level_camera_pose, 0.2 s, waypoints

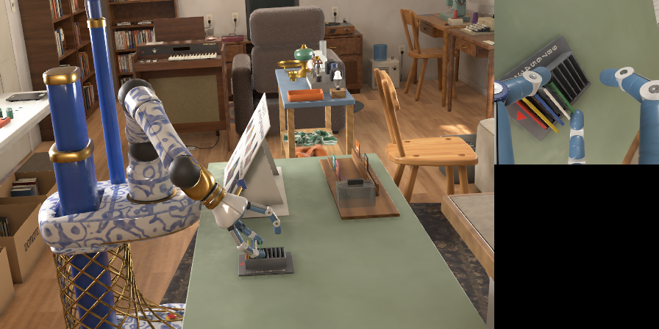R 2 655 1366, 69 73 1, 38 -35 -86, 62, tips 0 -40 147, 32 19 146, -34 20 147. Base. Camera 721, -2 32 95, 100 6 0
R500664591569573501538465414062t500500500i500500500m500500500 B500500500

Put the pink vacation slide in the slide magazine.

R500664591569573501538465414066i503502501m499501500
